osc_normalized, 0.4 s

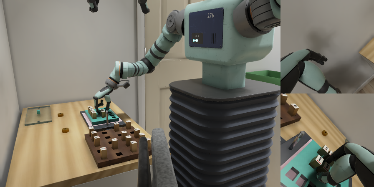R 425 -241 28, 0 0 -100, 100 -4 0, 11, tips 12 22 105, 13 54 106, 6 37 53. L 498 266 401, 0 0 -100, -100 0 0, 81, tips 13 10 103, 18 -89 104, 3 -90 105. Base. Camera 638 671 350, -39 -89 -25, -92 40 -1

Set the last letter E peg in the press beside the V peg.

[0.005, 0.000, 0.034, 0.000, 0.000, 0.000, 0.59, 0.000, 0.014, 0.000, 0.004, -0.006, 0.006, 0.000, -0.003, 0.035, 0.000, 0.000, 0.000, 0.000, 0.000, 0.000, -1.00, 0.000, 0.000, 0.000, 0.000, 0.000, 0.000, 0.000, 0.000, 0.000, 0.000, 0.000, 0.000]
